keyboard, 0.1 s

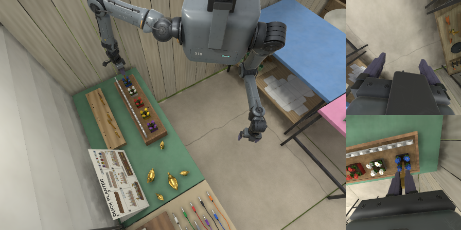R -444 1124 960, 4 100 1, -49 1 87, 13. L 414 1219 443, 0 100 0, -98 0 18, 94. Base. Camera 2117, -5 89 46, 100 6 0

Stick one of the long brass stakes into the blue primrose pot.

R> f6 x13
